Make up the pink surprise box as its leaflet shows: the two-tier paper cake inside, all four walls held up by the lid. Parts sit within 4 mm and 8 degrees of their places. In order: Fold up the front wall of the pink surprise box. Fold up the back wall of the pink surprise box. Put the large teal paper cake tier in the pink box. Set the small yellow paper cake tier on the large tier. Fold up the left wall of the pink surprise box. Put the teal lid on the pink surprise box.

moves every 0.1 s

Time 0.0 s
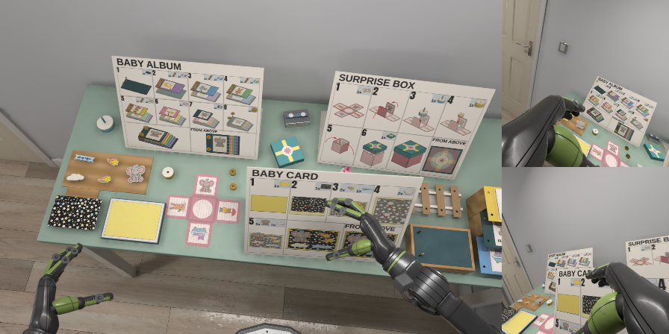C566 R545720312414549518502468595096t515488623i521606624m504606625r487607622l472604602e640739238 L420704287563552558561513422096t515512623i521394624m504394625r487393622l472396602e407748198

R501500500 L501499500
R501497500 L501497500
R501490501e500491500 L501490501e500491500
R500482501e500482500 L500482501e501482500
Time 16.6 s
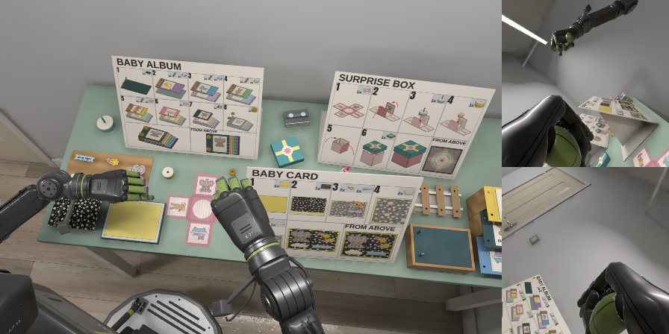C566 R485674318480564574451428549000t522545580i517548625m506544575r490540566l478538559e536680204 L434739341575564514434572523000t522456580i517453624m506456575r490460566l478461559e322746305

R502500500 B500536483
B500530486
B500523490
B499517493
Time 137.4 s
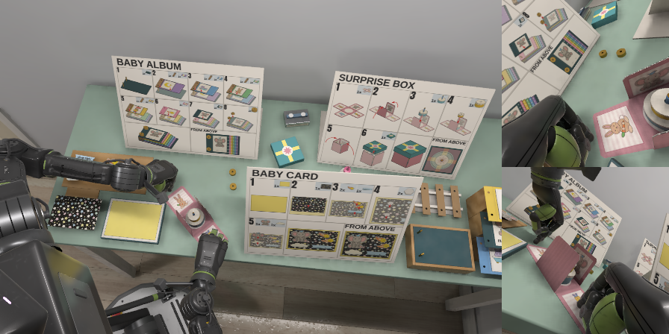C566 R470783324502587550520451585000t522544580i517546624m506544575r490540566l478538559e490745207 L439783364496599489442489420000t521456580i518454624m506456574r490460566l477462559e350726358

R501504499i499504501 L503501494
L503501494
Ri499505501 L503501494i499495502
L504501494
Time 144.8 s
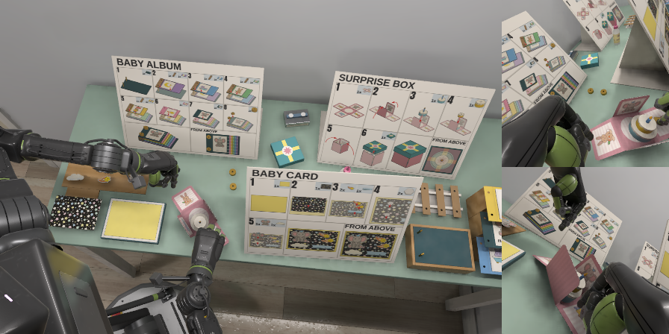C566 R469779326502587549520451585000t521544580i517546624m506544575r490540566l478538559e492744209 L446762358517596477424498435000t521456580i517453624m506456574r490460566l477462559e343714361

R497497493499490500500 L507511492513505490500
R496497494499487500500 L507511492513505490500
R496497494499486501500 L507512493513506490500
R496498493498487501500 L507512493513506490500
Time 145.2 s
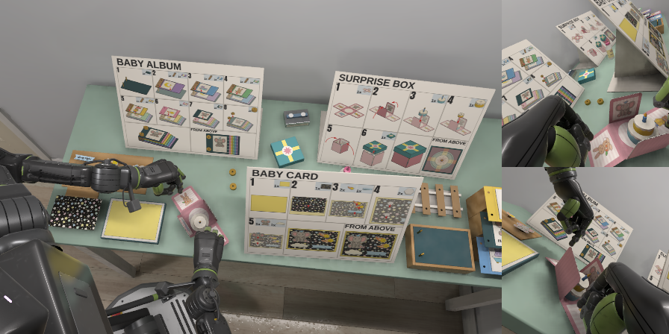C566 R467778323493588548504452588000t521544580i517546624m506544575r490540566l478538559e500736209 L450767355530595494420522444000t521456580i517453624m506456574r490460566l477462559e339724350

R496498494498488500500 L506512493513505490500e493519472
R498498496499493500500 L505513494513505491500e494518470
L504514495512505491500e495518467
L503514496510504492500
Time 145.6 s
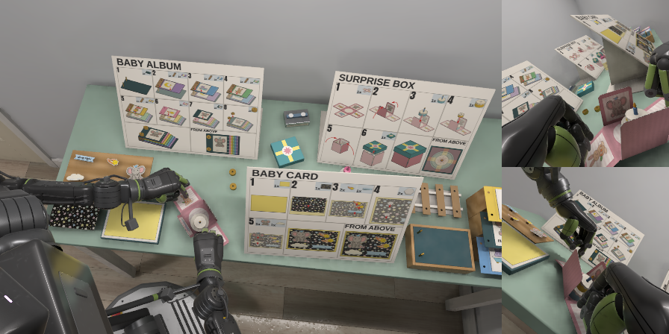C566 R466778322488588545495454589000t521544580i517546624m506544575r490540566l478538559e505730210 L453773354543590509420543457000t521456580i517453624m506456574r490460566l477462559e337732337

L501515497507503495500
L500512498
L500509499501501499500
L500508499
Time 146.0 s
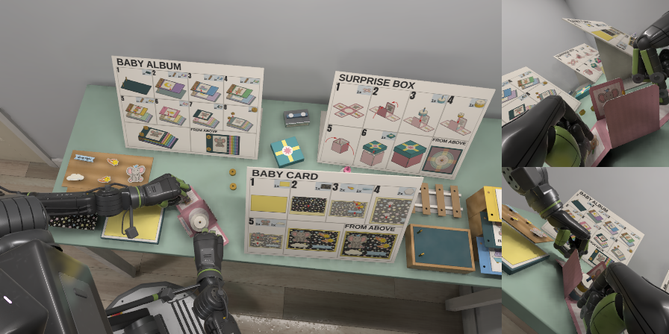C566 R466778322488588545495454589000t521544580i517546624m506544575r490540566l478538559e505730210 L453779353548587513421549463000t521456580i517453624m506456574r490460566l477462559e336736330

L500508499
L500506499
L500505499
L500505499
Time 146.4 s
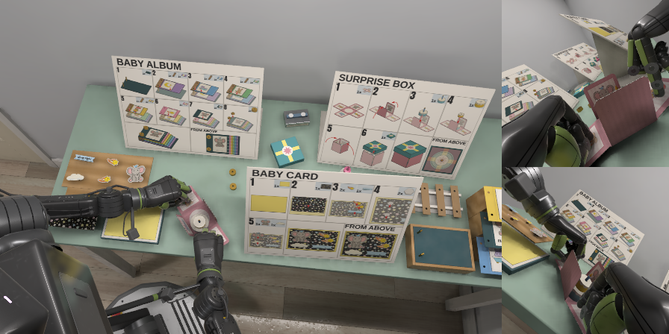C566 R466778322488588545495454589000t521544580i517546624m506544575r490540566l478538559e505730210 L453782353548587513421549463000t521456580i517453624m506456574r490460566l477462559e337738328

L500505499
L500504500
L500502500
Li500502500
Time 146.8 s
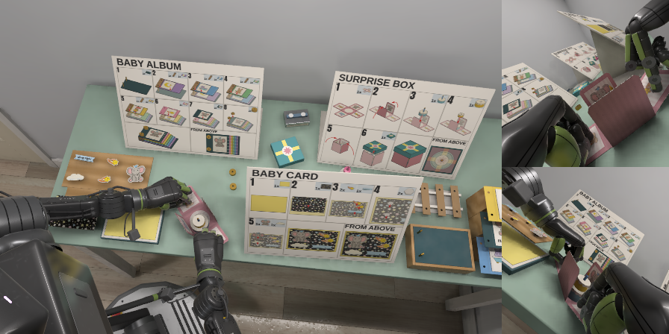C566 R466778322488588545495454589000t521544580i517546624m506544575r490540566l478538559e505730210 L453784353548587513421549463000t521456580i517453624m506456574r490460566l477462559e337738327

L500500499
Li500501500
Li500499500
R500500499500499500500 Li500498501
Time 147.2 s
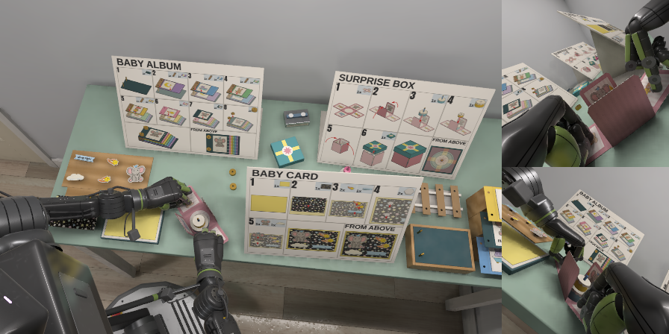C566 R466778322488588545495454589000t521544580i517546624m506544575r490540566l478538559e505730210 L453784353548587513421549463000t521456580i517453624m506456574r490460566l477462559e337738327

R499502501500496500500 L500502499
R499504504500494500500 L500503499i500498501
R499505505500493500500 Li500501500
R500505504500493500500 L501503500i499500500
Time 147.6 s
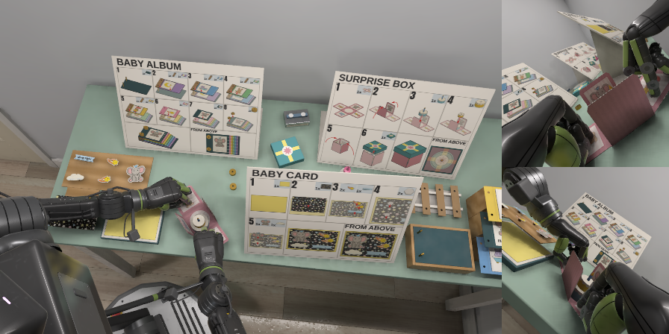C566 R465780323485589544488454588000t521544580i517546624m506544575r490540566l478538559e507728214 L453785353548587513421549463000t521456580i517452625m506456574r490460566l477462559e337739327

R501505504500495500500
R500504504
R499503504
R500502504
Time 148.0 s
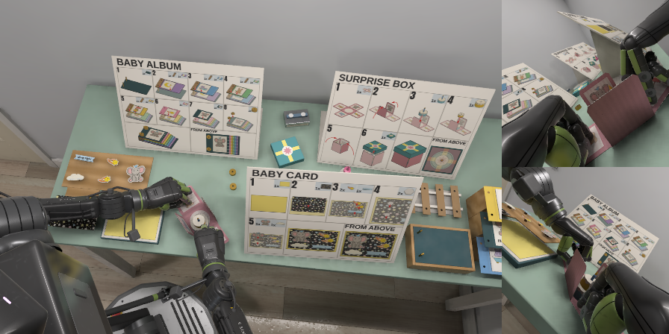C566 R465782325483589543484454587000t521544580i517546624m506544575r490540566l478538559e507726217 L453785353548587513421549463000t521456580i517452625m506456574r490460566l477462559e338739327

R499500505
R499500505
R500500504
R501500503
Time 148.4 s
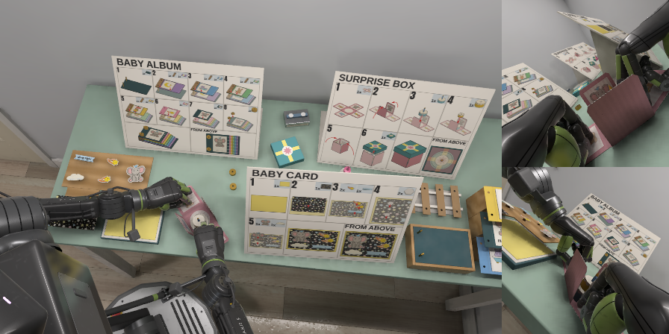C566 R464782327483589543484454587000t521544580i517546624m506544575r490540566l478538559e506727219 L453785353548587513421549463000t521456580i517452625m506456574r490460566l477462559e338739327

R500499502
R500499502
hold
R500500500
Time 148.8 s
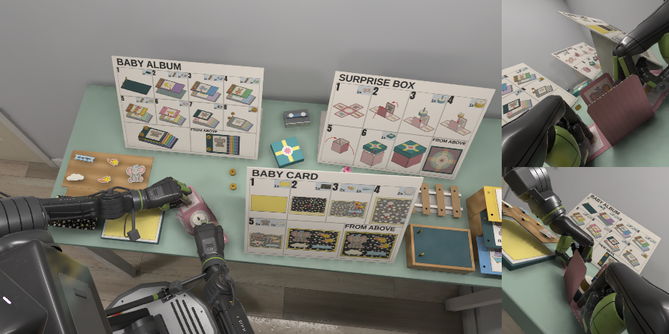C566 R464782328483589543484454587000t521544580i517546624m506544575r490540566l478538559e506727220 L453785353548587513421549463000t521456580i517452625m506456574r490460566l477462559e338739327

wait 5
R501500500
hold
hold
hold
R501499501
R500499502
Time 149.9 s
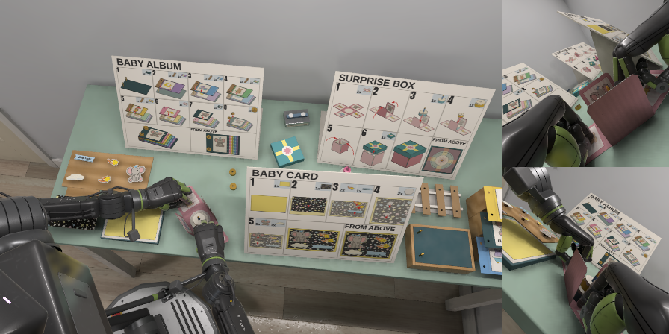C566 R464783328483589543484454587000t521544580i517546624m506544575r490540566l478538559e506727221 L453785353548587513421549463000t521456580i517452625m506456574r490460566l477462559e338739327

R500500503
R500500503
R500499503
R500499503
